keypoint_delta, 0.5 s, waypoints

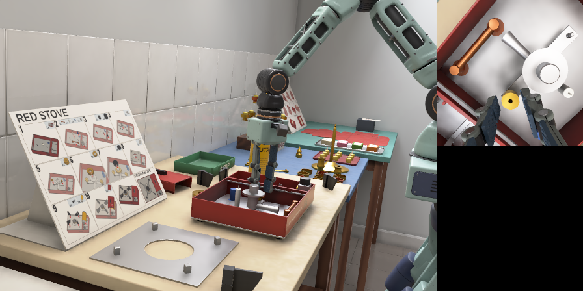R 145 344 1234, 0 100 0, -81 0 -58, 34. Base. Camera 1236, 2 19 98, 100 -8 0

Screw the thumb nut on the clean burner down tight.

R500510500500499500500499501 B500500500
